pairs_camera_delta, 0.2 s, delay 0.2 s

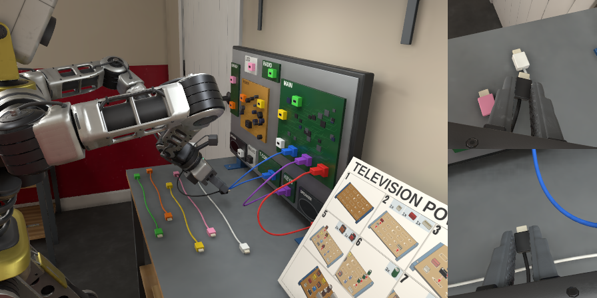R -3 108 1048, 65 59 47, 34 32 -88, 17. L -128 46 1247, 12 42 90, 98 8 -17, 17. Base. Camera 524, 1 -94 -35

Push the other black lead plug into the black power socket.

R: position x=+23 y=-48 z=+90 rotation rx=+0.2 ry=-0.2 rz=-0.1 grip=-17 | L: position x=+9 y=-73 z=+45 rotation rx=-0.4 ry=+16.7 rz=+6.2 grip=-17 | base forward=+0 left=+0 turn_left=+0.0
